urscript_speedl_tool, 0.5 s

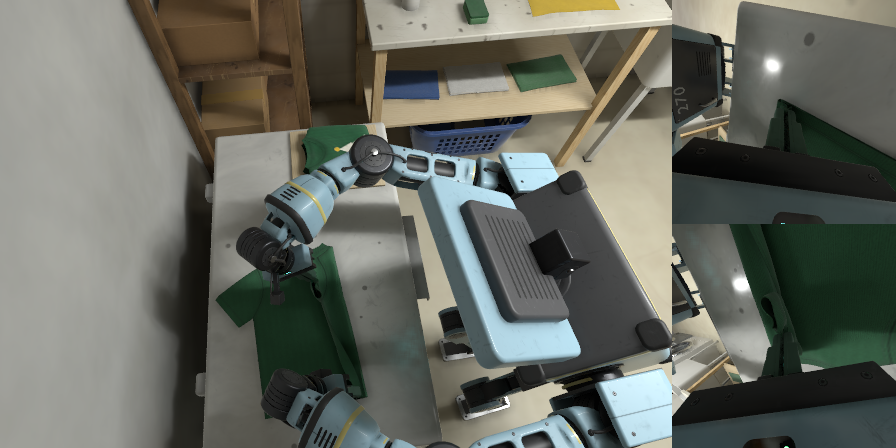R -89 1019 412, 42 91 8, -89 42 -18, 2. L 11 1064 155, 63 77 12, -75 64 -15, 4. Base. Camera 1940, -2 88 48, 100 3 0

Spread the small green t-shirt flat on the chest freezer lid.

speedl(in_tool([0.001, -0.108, -0.011, -0.22, -0.01, 0.00]), a=5) # right
rq_move(252) # right
speedl(in_tool([0.000, -0.003, -0.004, 0.00, 0.00, 0.00]), a=5) # left
rq_move(252) # left
set_base([0.000, 0.000, 0.000])
